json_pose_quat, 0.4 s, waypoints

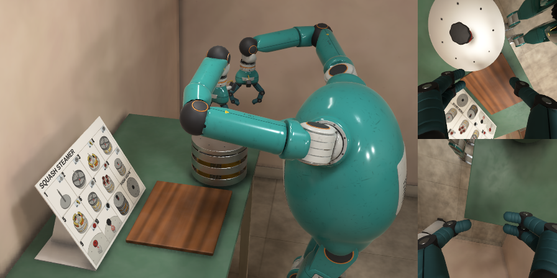R 397 -335 153, 0 0 -100, 90 43 0, 50, tips 0 -34 131, 12 33 132, -12 33 132. L 380 49 251, 1 0 -100, -89 46 -1, 79, tips 0 48 146, 12 -47 146, -12 -47 146. Base. Camera -160 1551 1097, 31 -82 -49, -93 -36 2
{"right": {"position": [0.397, -0.335, 0.153], "rotation": [0.001, -0.534, -0.845, -0.002], "gripper": 0.050, "thumb": [0.000, -0.034, 0.131], "index": [0.012, 0.033, 0.132], "middle": [-0.012, 0.033, 0.132]}, "left": {"position": [0.380, 0.049, 0.251], "rotation": [0.004, -0.518, 0.855, -0.005], "gripper": 0.079, "thumb": [0.000, 0.048, 0.146], "index": [0.012, -0.047, 0.146], "middle": [-0.012, -0.047, 0.146]}, "base": [0.000, 0.000, 0.000]}

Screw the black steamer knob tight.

{"right": {"index": [0.012, 0.033, 0.131]}, "left": {"position": [0.368, 0.114, 0.261], "rotation": [0.003, -0.518, 0.855, -0.002], "thumb": [0.000, 0.049, 0.146], "middle": [-0.012, -0.048, 0.146]}}
